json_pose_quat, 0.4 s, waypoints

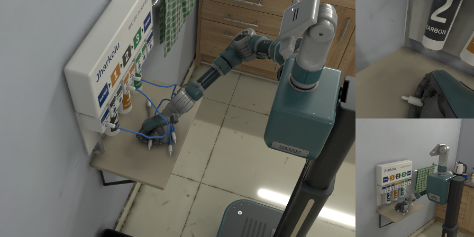R 520 -1 -1, -5 44 -90, 98 20 5, 11, tips 18 28 106, 18 65 107, 6 43 74, -10 40 66, -22 39 60. Camera 102 869 1436, 20 -57 -80, -94 -34 1
{"arm": {"position": [0.520, -0.001, -0.001], "rotation": [0.162, -0.611, -0.758, -0.161], "gripper": 0.011, "thumb": [0.018, 0.028, 0.106], "index": [0.018, 0.065, 0.107], "middle": [0.006, 0.043, 0.074], "ring": [-0.010, 0.040, 0.066], "little": [-0.022, 0.039, 0.060]}}

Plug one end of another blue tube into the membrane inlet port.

{"arm": {"position": [0.521, -0.002, -0.003], "rotation": [0.132, -0.608, -0.771, -0.137], "thumb": [0.016, 0.028, 0.107], "index": [0.018, 0.064, 0.107], "middle": [0.006, 0.043, 0.075], "little": [-0.021, 0.039, 0.060]}}
